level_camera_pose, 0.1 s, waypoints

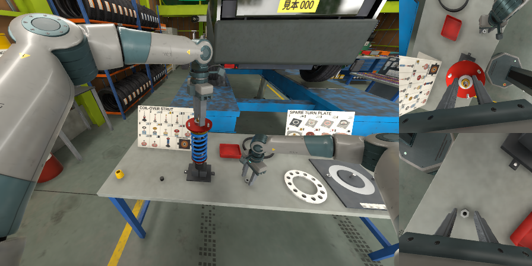R 265 643 447, 0 100 0, -35 0 94, 50. L -1 302 506, 0 100 0, 44 0 -90, 41. Base. Head 0 36. Camera 668, 0 59 81, 100 0 0
R566661362500600500465500594050 L500575376500600500544500410041 B500500500 E500500

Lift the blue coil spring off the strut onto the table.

R564646362500600500465500594050 L500565376500600500544500410028 E499500
